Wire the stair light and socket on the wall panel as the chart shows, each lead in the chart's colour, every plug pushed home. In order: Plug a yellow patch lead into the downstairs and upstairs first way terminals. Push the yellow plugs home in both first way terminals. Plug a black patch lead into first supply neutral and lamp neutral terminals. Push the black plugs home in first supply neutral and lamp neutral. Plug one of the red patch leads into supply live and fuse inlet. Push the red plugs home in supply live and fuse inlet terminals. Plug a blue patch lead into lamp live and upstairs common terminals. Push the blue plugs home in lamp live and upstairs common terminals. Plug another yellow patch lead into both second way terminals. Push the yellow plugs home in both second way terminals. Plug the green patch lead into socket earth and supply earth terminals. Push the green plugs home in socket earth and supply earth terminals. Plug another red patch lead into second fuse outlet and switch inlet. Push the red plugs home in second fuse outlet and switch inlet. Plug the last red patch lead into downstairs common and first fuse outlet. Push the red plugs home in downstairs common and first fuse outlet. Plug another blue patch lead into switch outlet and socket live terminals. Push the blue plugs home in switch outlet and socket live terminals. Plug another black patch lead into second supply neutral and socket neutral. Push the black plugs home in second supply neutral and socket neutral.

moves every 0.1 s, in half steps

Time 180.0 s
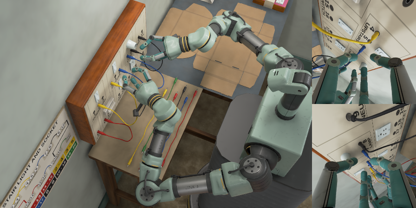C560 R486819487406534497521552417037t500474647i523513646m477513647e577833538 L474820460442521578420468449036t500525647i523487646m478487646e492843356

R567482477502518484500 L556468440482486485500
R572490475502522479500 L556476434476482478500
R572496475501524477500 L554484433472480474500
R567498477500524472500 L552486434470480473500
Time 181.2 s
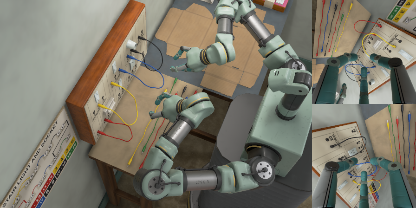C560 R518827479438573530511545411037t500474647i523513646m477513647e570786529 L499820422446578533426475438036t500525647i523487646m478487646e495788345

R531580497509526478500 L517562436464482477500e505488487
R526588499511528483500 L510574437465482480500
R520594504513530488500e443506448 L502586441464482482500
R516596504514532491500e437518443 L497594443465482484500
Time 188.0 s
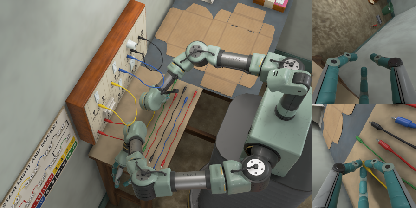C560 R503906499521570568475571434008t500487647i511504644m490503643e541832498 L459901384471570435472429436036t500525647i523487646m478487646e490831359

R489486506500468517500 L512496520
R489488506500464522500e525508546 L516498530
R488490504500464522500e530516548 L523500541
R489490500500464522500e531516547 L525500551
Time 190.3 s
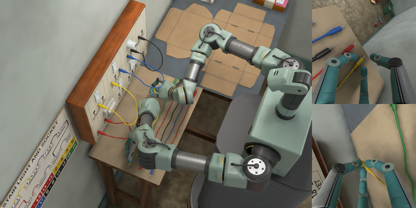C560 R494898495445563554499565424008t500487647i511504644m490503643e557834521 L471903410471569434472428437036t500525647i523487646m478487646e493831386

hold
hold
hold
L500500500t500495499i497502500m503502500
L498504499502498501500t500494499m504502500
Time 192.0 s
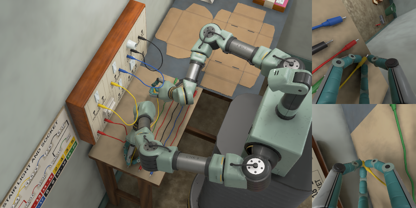C560 R494898495445563554499565424008t500487647i511504644m490503643e557834521 L468910411473570434474428435018t500519647i515493645m486493645e494838387

Li503496502
R501498498 Lt500495500i491503499m508503499
Li485507491m515507491
Li486506491m514507491
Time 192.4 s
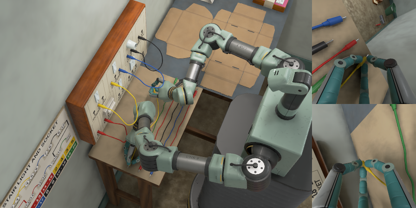C560 R494898495445563554499565424008t500487647i511504644m490503643e557834521 L468910410473570434474428435010t500515647i511496645m489496645e494838387

Li490503494m510503494
Li491499497m509499496
Lt500499500i492498497
Li491499496m508499497
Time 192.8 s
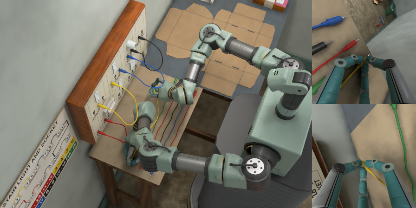C560 R494898495445563554499565424008t500487647i511504644m490503643e557834521 L468910410473570434474428435008t500514647i511497644m490497643e494838387

hold
hold
hold
L503486499
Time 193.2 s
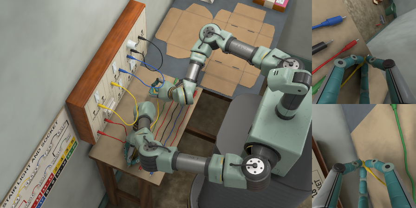C560 R494898495445563554499565424008t500487647i511504644m490503643e557834521 L468910410473570434474428435008t500513647i511496644m490496643e494838387

L503474499
L503456499
L503444499
L503442499
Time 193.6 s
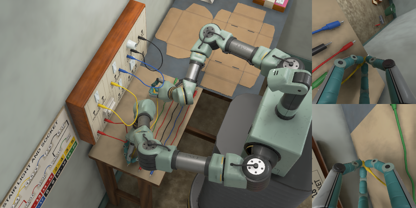C560 R494898495445563554499565424008t500487647i511504644m490503643e557834521 L468904410473570434474428435008t500513647i511496644m490496644e493833386

L503452499
L503468499
hold
hold
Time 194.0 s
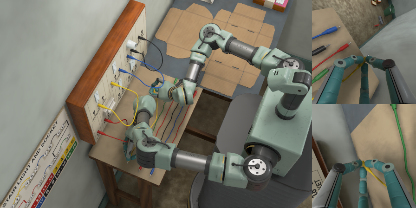C560 R494898495445563554499565424008t500487647i511504644m490503643e557834521 L469898410473570434474428435008t500513647i511496644m490496644e492827386

hold
R509492493499498497500 L510492495502504501500
R520488487494494493500 L522486494506512500500
R534480473489488489500 L539478489511522500500e489488457
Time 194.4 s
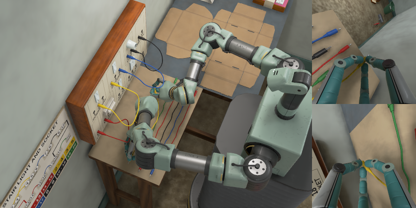C560 R496897494445566552503563423008t500487647i511504644m490503643e557834521 L470897410470571436471430435008t500513647i511496644m490496644e491826384

R550474461484484487500 L551470486514530497500e487486445
R560466451480482486500 L560464483516536493500
R567464445478480485500 L565462483516538491500
R566458442475478486500 L564456484517538489500
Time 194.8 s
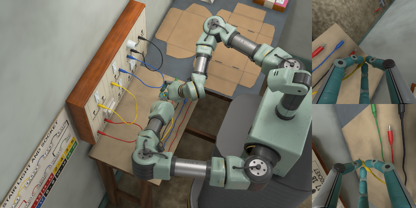C560 R506892485446576536517552416008t500487647i511504644m490503643e560828526 L481891408460578452454438437008t500513647i511496644m490496644e489821373

R564454441473478487500 L561452487518538488500
R558448441473480487500 L556448490520538488500
R551442441473480487500 L550444494520536487500e498494433
R539432440472480489500 L543438495522536487500
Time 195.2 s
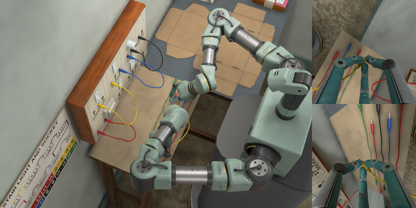C560 R516883473449585516532536412008t500487647i511504644m490503643e563822530 L490882407457586473435450443008t500513647i511496644m490496644e488817362

R530426441471482491500 L537434499523536485500
R518418443472482493500 L531430504523536485500
R509414445474482496500 L526428506523534485500
R501410449475482503500 L520428508525532486500
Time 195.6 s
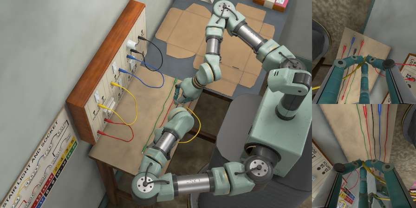C560 R519868463451587495543519412008t500487647i511504644m490503643e566813532 L496870408462592495419464453008t500513647i511496644m490496644e489816349

R494410450476484508500 L518428509527532485500e513520434
R490410453479484511500 L515428510529532486500
R485408456481482516500 L513426511529532486500
R485408457484484519500 L508426512530530488500
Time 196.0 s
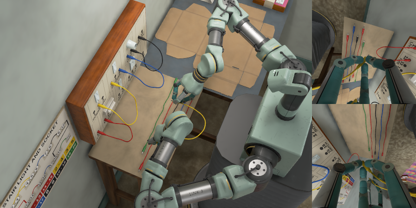C560 R517852454446582479551512415008t500487647i511504644m490503643e568807533 L498857411471594519408479466008t500513647i511496644m490496644e492818337

R484406459488484525500 L508428514532528491500
R484406459493488528500e490474487 L508430512534528496500
R483406461500490528500e483466478 L508432512536528501500
R480404462504496527500e478452470 L506434511537526504500
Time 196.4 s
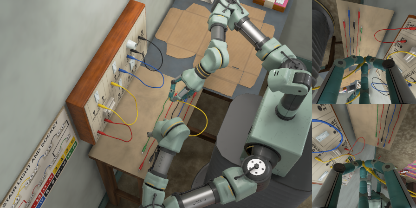C560 R513835446436571472555518419008t500487647i511504644m490503643e566801531 L500844414479588543403487479008t500513647i511496644m490496644e495822329

R478404468509498527500 L506434513536524508500
R477402476511500528500 L503424514532520512500
R475404486511500526500 L502412516526516517500e499498504
R466410499511500526500 L498398521519508523500
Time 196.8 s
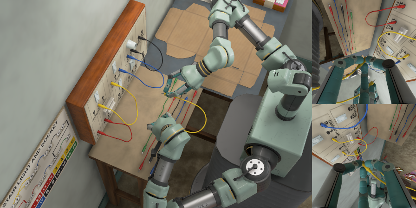C560 R508817442425561476551532420008t500487647i511504644m490503643e564789525 L500830417479576561402482488008t500513647i511496644m490496644e497824325

R455422510511500526500 L490390526516504526500
R439442523509500525500 L470392531514502529500
R426462531509500525500 L450404534515502532500
R414484537508500518500 L426432540515500532500e483520549
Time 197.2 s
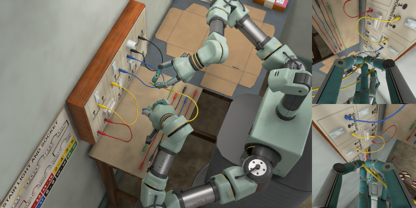C560 R496807446416551479546544423008t500487647i511504644m490503643e563788524 L493811422467565568407465487008t500513647i511496644m490496644e494817331

R412500538506500513500 L407462545515498532500e484554558
R411514540 L397492550512498529500e486584563
R416524540 L392514550511500526500e494596564
R423538538 L398536546508500518500e501600563
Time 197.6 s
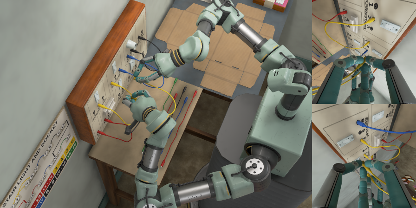C560 R479810453415548480544547424008t500487647i511504644m490503643e560799525 L473810431457553573414452484008t500513647i511496644m490496644e492828341

R433548534 L406552543e507598559
R444550527 L424556535502498505500
R454544523 L440552528
R467530517 L460536519
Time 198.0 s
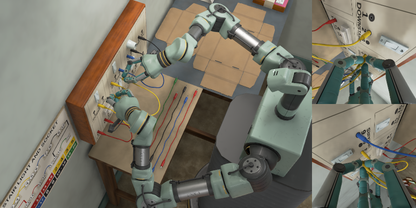C560 R468819458414548480544547424008t500487647i511504644m490503643e558809525 L459820437455551573415449484008t500513647i511496644m490496644e493842350

R478516513 L476522512
R489506506 L489508506
hold
L501496503
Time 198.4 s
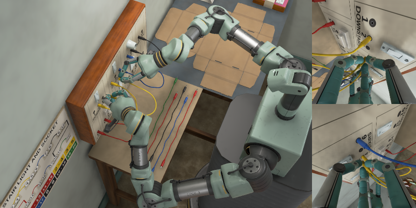C560 R465821459414548480544547424008t500487647i511504644m490503643e557811524 L456822439455551573416449483008t500513647i511496644m490496644e494845351

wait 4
R503496499
hold
hold
hold
R504504501 L503502499
R505510504 L503508499
R506518507 L501514496499502497500
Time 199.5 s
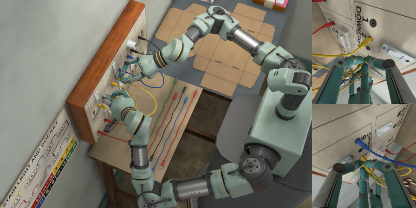C560 R465822459414548480544547424008t500487647i511504644m490503643e558812524 L456823439455551573416449483008t500513647i511496644m490496644e494846351

R505520509 L498514493
R506516513498500499500 L495510490
R505508519 L494504489
R501500520 L492498493
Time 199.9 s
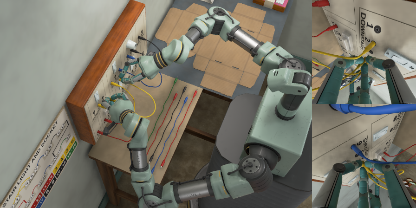C560 R466825462414548480544547423008t500487647i511504644m490503643e559815526 L455825437456552573415450484008t500513647i511496644m490496644e495847350

R494498515 L490496498
R492496510 L490496503
R491498505 L491496505e500506517
R495496502
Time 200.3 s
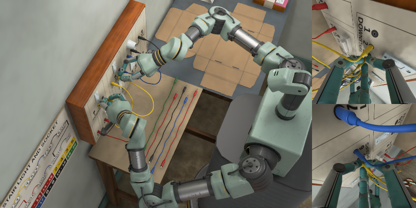C560 R464825464414548480544547423008t500487647i511504644m490503643e559815527 L452825437456552573415450484008t500513647i511496644m490496644e495847350

L499498502
R502496501
hold
L502496501
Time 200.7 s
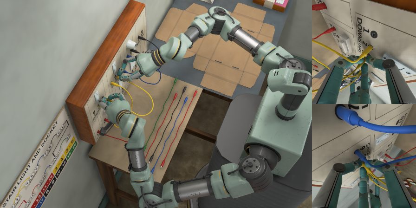C560 R464825464414548480544547423008t500487647i511505644m490503643e559815526 L452825437456552573415450484008t500513647i511496644m490496644e495848351

hold
hold
hold
hold
R503498503
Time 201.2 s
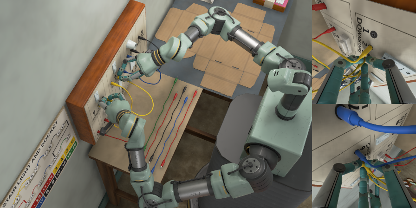C560 R464825464414548480544547423008t500487647i511505644m490503643e559815526 L452825437456552573415450484008t500513647i511496644m490496644e495847351

hold
hold
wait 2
R500498500 L499498502
R497498501
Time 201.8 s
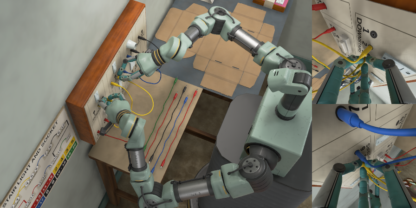C560 R464825464414548480544547423008t500487647i511505644m490503643e559815527 L452825437456552573415450484008t500513647i511496644m490496644e495847351

R494498504 L494496504
R493498506 L494496504
R493498506 L491498505
R494498504 L494498504500500500500
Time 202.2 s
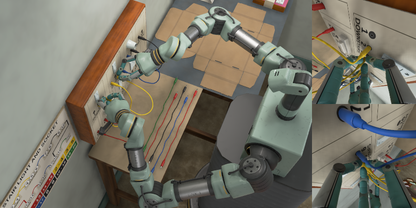C560 R463825465414548480544547423009t500487647i511506644m490504643e559815526 L451825437456552573415450484008t500513647i510494644m490495644e494847352

hold
hold
hold
hold
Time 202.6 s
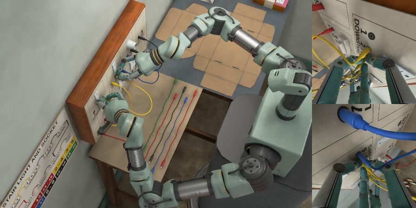C560 R462825465415548480544547423009t500487647i511506644m490504643e559815526 L450825438456552573415450484008t500513647i510494644m490495644e494847352

hold
Rt500498500i497499499m502501500 Lt500503500i497500500m503499500
Rt500495500i506503503m493506504 Lt500505500i506496504m493495504
Rt500496500i506504503m492507505 Li507496504m492494504
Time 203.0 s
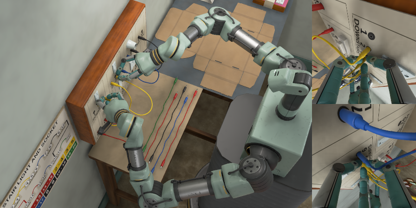C560 R462825465414548480544547423011t500486646i512507645m489505644e559815526 L450825438456552573415450484012t500515646i512493645m489494645e494847352

Rt500496500i506504502m492507504 Li507496503m492494503
Rt500495501m497502501 Lt500504501m498498500
Rt500495502i503501501m501499499 Lm501501499
Rt500494503 Lt500505501
Ri501500500 Lt500505502
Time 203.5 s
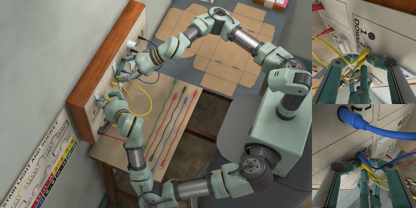C560 R462825465415548480544546423021t500484646i518511648m484510647e559815526 L450825438456552573415450484021t500516645i518489648m484490647e494847352

Rt500494503i499499500 Lt500506502i500501499
Rt500493503 Li499501499
Ri498499499 Lt500506502
Rt500493502i498499499 L499498502i499501499
R499498502501502503500t500492502 L499498502501498503500t500506502i499501499
R503500499503508508500 L504500501503492508500i499501499
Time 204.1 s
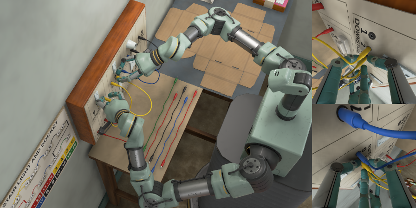C560 R462825464414547480543547423020t500483646i516510647m484510647e559815526 L451825438455551573415449483020t500517646i516490646m484491647e495848352

R509502495508516514500t500492503 L513502501507484516500t500507502i499501500
R514504491510522519500t500492503 L518504498509480521500i499501500
R515504489509524521500 L522504500510478523500t500505502
R514502491506520517500 L518502498508482518500t500501501
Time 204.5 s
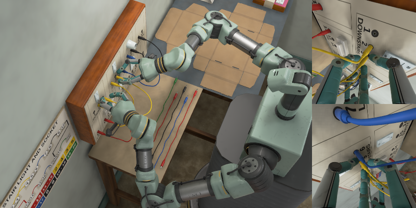C560 R464826464408538494528555421025t500476649i516510647m484510647e557819524 L453826438440541569425441470024t500523648i516491646m484491647e497854352

R509498493505512510500t500502500 L515500500505490510500t500496499
R508498497t500505498 Lt500495498
Rt500506498
hold
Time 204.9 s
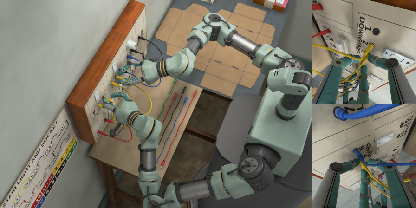C560 R464826463407535498523557421021t500481647i516510647m484510647e556820522 L453826437437538568428439467021t500519646i515491646m484491647e498857353

Lt500499500
hold
Rt500501500i499499500m501499500
R503496499t500505500i496497500m504497500 L502496501t500495500i496502500m504502500
Rt500505500i496497500m504497500
Rt500505500i495497500m505497500 Lt500495500m504502500
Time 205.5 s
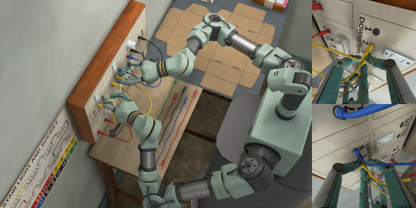C560 R464826463407536498523557421013t500486647i513507647m487507647e555820522 L453826437437538568428439467013t500514647i513493646m487492647e498857353

Rt500505500i495497500m505497500 Lt500495500i496502500m504503500
R503498499t500501500i495497500m505497500 Lt500500499i501500500m504503500
Rt500506497i491495495m508495495 Lt500501500m505503500
Rt500516490i479488485m520488485 L502498501t500493497i492505496m507504496
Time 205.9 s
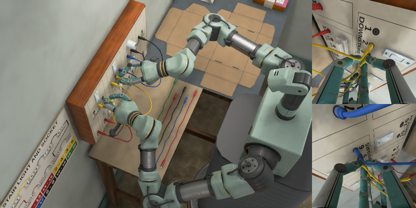C560 R464826463407535498523557421008t500488647i510505647m489505647e555820522 L453826438437538568428439467011t500513647i514493647m490495647e498857353

Rt500525483i470483474m530484474 Lt500483492i480511488m518510487
Rt500525484i470484474m531484474 Lt500480489i475514483m522512483
Rt500523485i470484474
Lt500482489i474514482m522512483
Lt500480488i472515479m525514480
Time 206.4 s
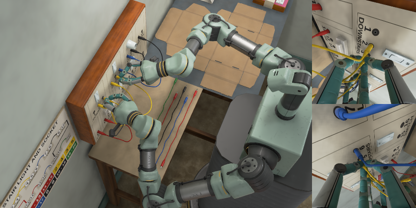C560 R464826463406535498523557421005t500490645i510505646m490505646e555820522 L453826437437538568428439467006t500510645i512494646m492496646e498857353

L504498500500500500500t500478486i469517476m527515477
Lt500477485i468517474m529515476
hold
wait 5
L504498501
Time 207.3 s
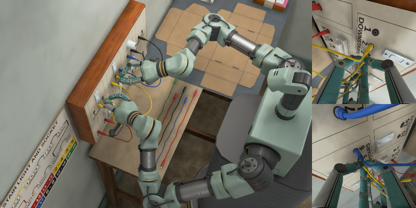C560 R464826463406535498523557421005t500490645i510504646m490505646e555821522 L453826437437538568428439467005t500509645i511494646m492496645e499857353

R501498498 L502498501
R497498501t500522486i469485474 L499498502m529513476
R492498503 L492498503e501506513
R489498506 L487498506
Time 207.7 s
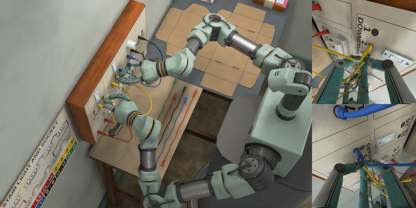C560 R464826463406535498523557421005t500491645i509505646m490505646e555821522 L453826438437538568428439467005t500508645i511493646m492495645e499857353

R483498511 L482500508
R480498512 L480500507
R480500512 L480500507
R480500512 L480502507t500480487
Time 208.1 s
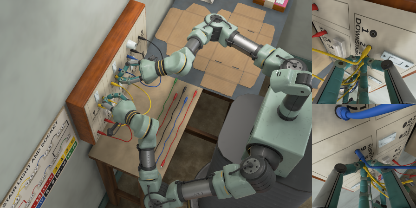C560 R462826464407536498524557421005t500491644i509506646m490506646e555821522 L451826438437538568428439467004t500507644i511493646m492495645e499857355

Rt500522486i470482474
L490502505
hold
L490502505
Lt500482489i469518475m528514478
R491500505t500517489i473484478m526485478 L492502503t500491495i483509490m515507491
R492500503t500506496i486491490m514492490 L495502502t500501500i499500500m501500500
